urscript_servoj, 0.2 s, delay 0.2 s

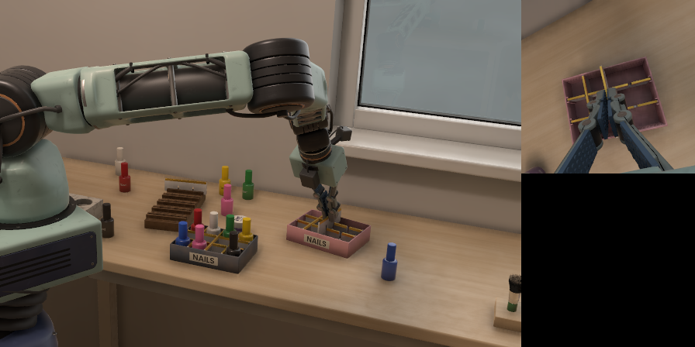R joints 46 78 67 93 -97 41 -142, 694 -1 68, 47 14 -87, 27 -96 -1, 2. Torso joints 390. Camera -329 -894 637, 64 69 -34, 75 -66 4
servoj([0.8014, 1.3646, 1.1616, 1.6214, -1.6940, 0.7141, -2.4836])
rq_move(252)
set_torso([0.390])

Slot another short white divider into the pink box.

servoj([0.7924, 1.4044, 1.1419, 1.6057, -1.7400, 0.6999, -2.4662])
rq_move(255)
